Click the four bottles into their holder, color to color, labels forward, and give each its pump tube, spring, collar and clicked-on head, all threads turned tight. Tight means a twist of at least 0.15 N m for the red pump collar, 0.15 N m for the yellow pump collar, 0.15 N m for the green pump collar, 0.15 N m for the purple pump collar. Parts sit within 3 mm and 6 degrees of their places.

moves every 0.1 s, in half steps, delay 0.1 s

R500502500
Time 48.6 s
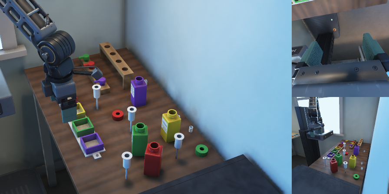C538 R453679459500600500548500412094e390582491

B501500494
B502500480
B504500462
R500502497 B506500447
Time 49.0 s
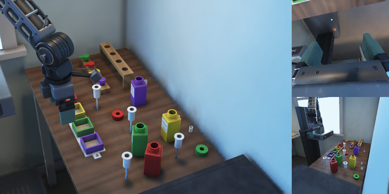C538 R452679456500600500544500410094e391582491

B508500438
B508500438
B507500445
B505500457
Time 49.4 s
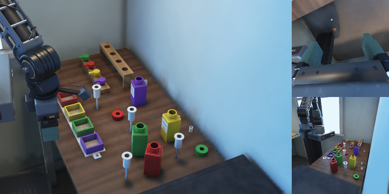C538 R446679439500600500527500404094e392582485

B503500475
R500502503
hold
hold
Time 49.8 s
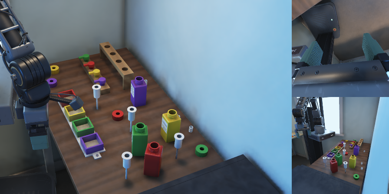C538 R443679434500600500521500402094e392582483

hold
hold
hold
hold
R500510500e497506503
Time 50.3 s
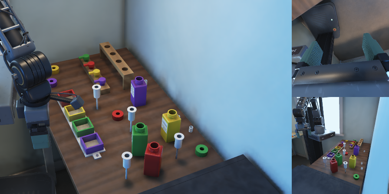C538 R443679434500600500521500402094e392582483

R500524500e497520503
R500538500e499534502
R500550500e500540500
R500554500e501542498
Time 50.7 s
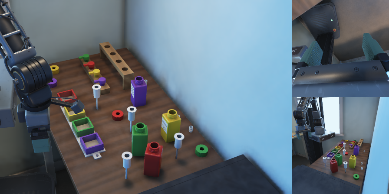C538 R443683434500600500521500402094e392586483

R500548500e500542500
R500540500e497540503
R500540500e497538503
R500540500e497538503
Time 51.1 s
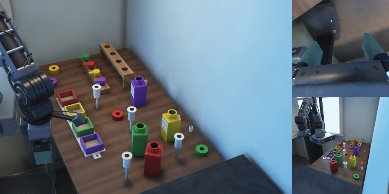C538 R443694434500600500521501402094e393596482

R500530500e494536508
R500512500e492522506
hold
hold
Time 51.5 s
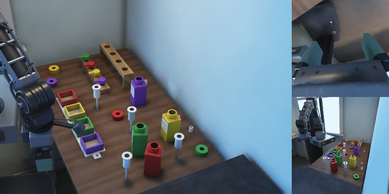C538 R443700434500600500521500402094e392603483

hold
hold
R508492506500500500467
R521480515500502500500
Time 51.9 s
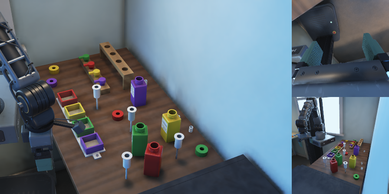C538 R443700434500600500521500402094e392603483

R546488533500504500500
R567502551500504500500
R582512561500506500500
R585516563501506498500
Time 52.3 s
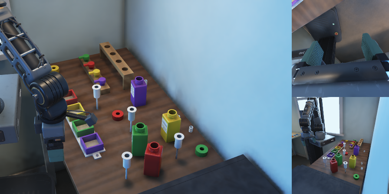C538 R455697443499600500518500402082e397604485

R588518566501506498500
R587518564500506500500
R587518564500506500500
R587518564501506498500
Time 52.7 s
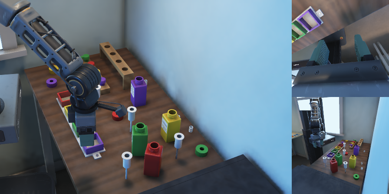C538 R472700456499600500514500401061e405607486

R587516564500506497500
R587516564500508497500
R585518563501508498500
R585518560501506498500
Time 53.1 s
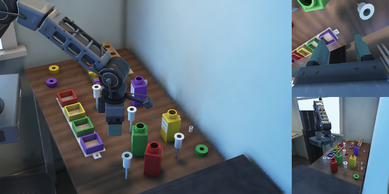C538 R490703470500600500509500400061e418614490

R570518550500504500500
R552520538500504500500
R531522523
R515522510
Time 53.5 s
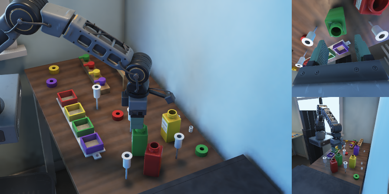C538 R506707482499600500505500400061e429623493

R506514502
hold
R500502500
hold
hold
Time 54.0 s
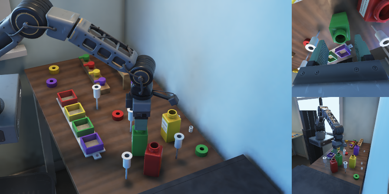C538 R508710483500600500505500400061e431626494

hold
R500504500
hold
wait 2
R500516500
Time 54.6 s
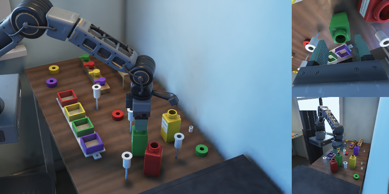C538 R508710483500600500505500400061e431626494

R498530499501498498500
R498542499
R500548500
R500548500
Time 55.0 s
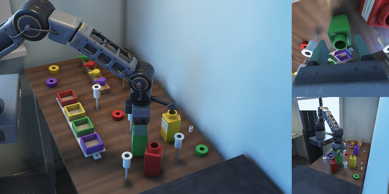C538 R507717483500600501506501400061e432627493

R501540498
R501530498
R500522500
R499514502
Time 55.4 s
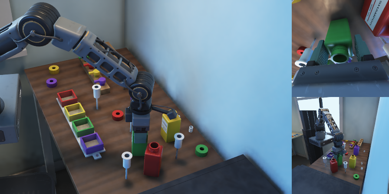C538 R508725483500600501506501400061e435631493

hold
hold
R500502500500500500476
hold
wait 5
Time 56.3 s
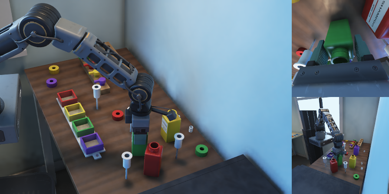C538 R508726483500600501506501400061e436632493

hold
hold
hold
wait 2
R500486500
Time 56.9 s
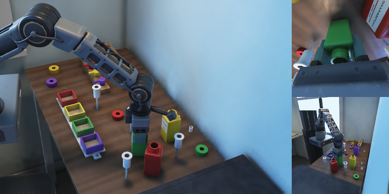C538 R508726483500600501506501400049e436632493

R500468500
R500444500498494499500
R497426500500490500500
R485414506500488500500
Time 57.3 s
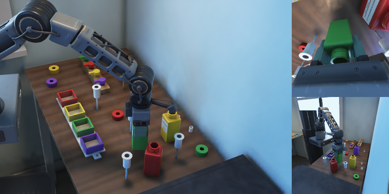C538 R508716483501600500509500400049e433628493

R470412514500486500500
R448428525499486502500
R429448532499486502500
R414470538502486501500
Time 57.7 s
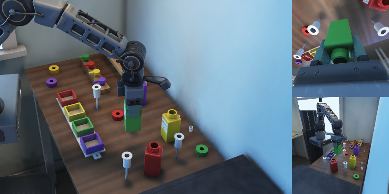C538 R499699487501600500519500402049e423617496

R410486540502486501500
R409500541499486502500
R409510541499486502500
R410520542502486501500
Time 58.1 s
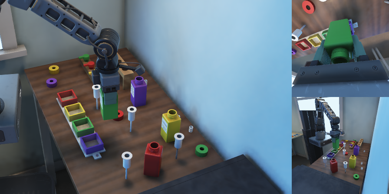C538 R479696496501600499529499404049e406606500

R414532541502486501500
R425548534500486500500
R439562527500486500500
R462560518502488501500
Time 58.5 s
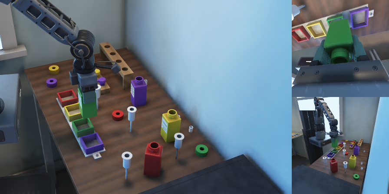C538 R461704504501600500540499408049e394601502

R481552510502492501500
R492542504500496500500
R497530500500498500500
R500514500
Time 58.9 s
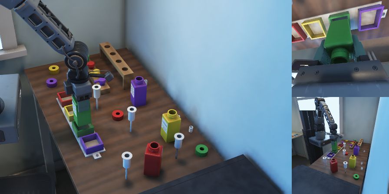C538 R457714506500600500545500410049e398603503

hold
R500502500
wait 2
R500508500
R501516498
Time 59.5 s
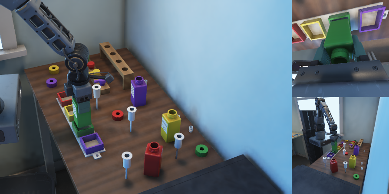C538 R457715506500600500545500411049e399603503

R501522498
R500524500
R500528500
R500528500
